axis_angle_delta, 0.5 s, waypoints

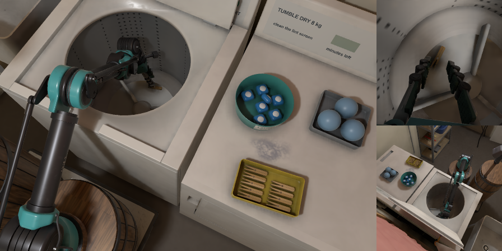R 129 752 87, 28 8 -96, 53 -84 9, 35. Camera 582 125 1410, -13 34 -93, 90 43 3

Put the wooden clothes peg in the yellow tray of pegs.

position: 1.4 0.4 -6.1; rotation: 0.16 0.33 -0.93 3.8
